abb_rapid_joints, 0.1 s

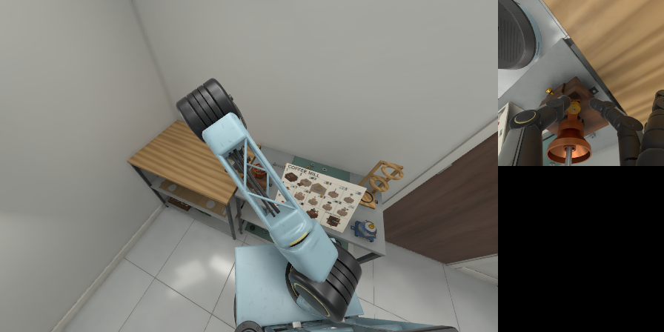R joints -42 51 -28 109 23 24 -17, 675 171 114, 11 -18 -98, 94 35 4, 32, tips 0 -30 176, 30 125 157, 0 25 178, -30 125 157. Torso joints 660. Base. Camera 17 198 986, 64 -5 -77, -8 -100 0
MoveAbsJ [-42.2,51.2,-27.7,108.6,23.2,23.9,-17.2], vmax, fine, tool0;
g_MoveTo 32.2;
Set_thumb [0.0,-30.2,176.3];
Set_index [30.3,124.8,156.9];
Set_middle [0.0,25.3,178.1];
Set_ring [-30.3,124.5,156.9];
Set_torso [659.7];
Set_base [0.0,0.0,0.0];

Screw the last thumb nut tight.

MoveAbsJ [-40.0,49.8,-25.5,110.5,22.8,22.0,-20.1], vmax, fine, tool0;
g_MoveTo 24.5;
Set_thumb [0.0,-22.5,174.9];
Set_index [30.3,124.2,156.8];
Set_middle [0.0,24.9,178.2];
Set_ring [-30.3,124.0,157.5];
